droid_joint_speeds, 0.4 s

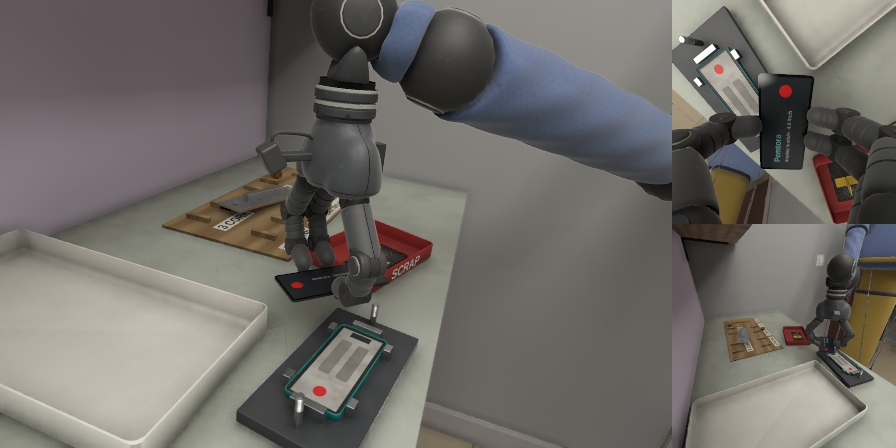R joints 26 -3 -13 81 13 -108 70, 849 -94 79, -1 2 -100, 34 -94 -2, 45, tips 0 -35 159, 15 33 160, -15 33 160. Torso joints 930. Base. Camera 919 308 318, -16 -91 -39, -99 13 11

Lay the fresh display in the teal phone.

[0.00, -0.14, -0.06, -0.15, -0.43, 0.10, -0.65, 0.80, 0.000, 0.000, 0.000, 0.000, 0.000, 0.000, 0.000, 0.000, 0.000, 0.000, 0.000, 0.000, 0.000]
